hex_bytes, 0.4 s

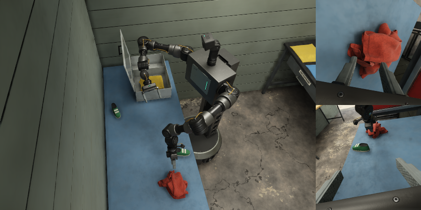R -32 1481 1178, 34 48 -81, -92 -1 -39, 109. L 120 1663 704, 9 82 -56, 15 -57 -81, 47. Base. Camera 1772, 0 80 60, 100 0 0

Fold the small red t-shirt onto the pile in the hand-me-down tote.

7FB8067F181281D7F80327F27E88137F27EC85A932800800800
